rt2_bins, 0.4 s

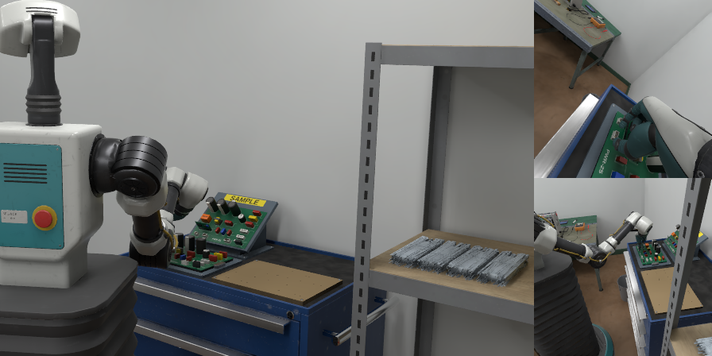R 592 -87 34, 3 2 -100, 52 86 3, 10, tips 15 30 125, 16 64 125, 6 44 72, -10 40 66, -21 39 58. Base. Camera -1264 -537 590, 98 8 -18, 8 -100 3

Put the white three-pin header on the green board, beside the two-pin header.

0 127 126 150 128 128 128 112 128 108 128 128 148 128 128 127 129 128 128 128 128 129 129 128 128 128
